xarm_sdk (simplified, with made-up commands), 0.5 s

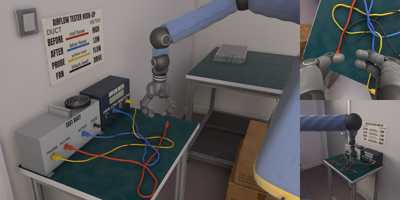R 723 -189 85, 6 -2 -100, 72 70 3, 29, tips 0 -27 159, 15 25 160, -15 25 160. Camera 17 696 685, 59 -69 -42, -76 -65 1
arm.set_servo_cartesian([723.3, -189.2, 84.9, 178.6, 3.4, 134.1])
arm.set_gripper_position(162)
arm.move_thumb(0.0, -26.6, 158.9)
arm.move_index(15.2, 25.1, 160.2)
arm.move_middle(-15.2, 24.8, 160.2)

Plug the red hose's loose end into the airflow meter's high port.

arm.set_servo_cartesian([711.7, -251.0, 68.6, 178.8, 3.0, 126.3])
arm.move_thumb(0.0, -26.9, 158.8)
arm.move_index(15.2, 25.4, 160.2)
arm.move_middle(-15.2, 25.4, 160.3)
